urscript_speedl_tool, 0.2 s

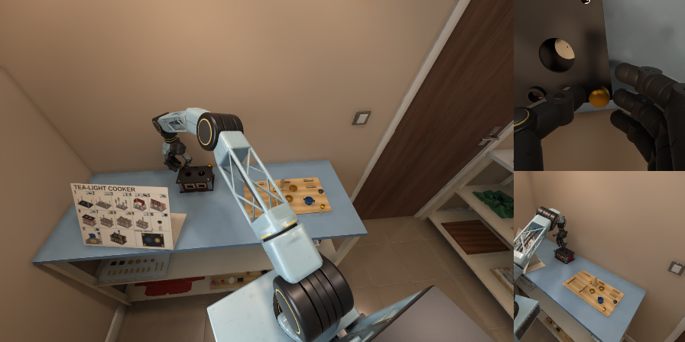R -439 762 821, 1 100 0, -99 1 11, 30, tips 0 -28 176, 30 25 178, 0 26 178, -30 25 178. Base. Camera 1757, 0 70 71, 100 0 0

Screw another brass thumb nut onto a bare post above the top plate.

speedl(in_tool([0.001, -0.002, -0.001, -0.01, -0.02, -1.65]), a=5)
rq_move(204)
set_thumb([0.000, 0.000, 0.000])
set_index([0.000, 0.000, 0.000])
set_middle([0.000, 0.000, 0.000])
set_ring([0.000, 0.000, 0.000])
set_base([0.000, 0.000, 0.00])
